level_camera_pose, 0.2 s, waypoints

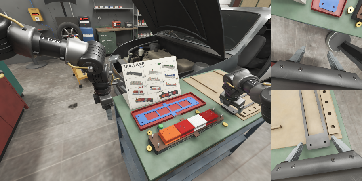R 608 514 534, 49 84 24, 43 0 -90, 96. L -137 412 393, 1 100 0, 42 0 -91, 75. Base. Camera 557, 0 59 81, 100 0 0
R652628383549584524543500410096 L466603348501600500542500409075 B500500500

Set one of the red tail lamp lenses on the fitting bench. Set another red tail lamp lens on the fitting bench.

R642612378550583524543500410096 L488605347510599504542500409075
